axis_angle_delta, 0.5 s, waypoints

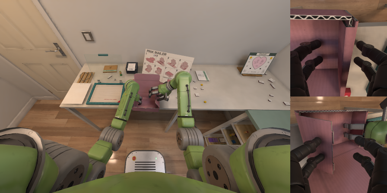R 512 -68 144, 10 55 -83, 0 83 55, 61, tips 19 -40 147, 18 38 147, -18 38 146, -18 -38 146. L 534 92 23, 16 4 -99, 6 100 5, 65, tips 18 41 147, 18 -41 147, -18 -41 147, -18 40 147. Base. Head 0 56. Camera 101 0 736, 57 0 -82, 0 -100 0

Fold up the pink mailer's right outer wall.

right position: 0.3 3.6 -3.8; rotation: -1.00 0.08 -0.04 7.4; gripper: 5.9; thumb: 0.0 0.2 -0.1; index: 0.0 0.0 0.0; middle: 0.0 0.0 0.0; ring: 0.0 0.0 0.0
left position: -0.2 0.1 -1.0; rotation: 0.95 -0.23 0.20 1.3; gripper: 7.7; thumb: 0.0 0.0 0.0; index: 0.0 -1.2 0.2; middle: 0.0 0.0 0.0; ring: 0.0 0.0 0.0
base: 0.0 0.0 0.0
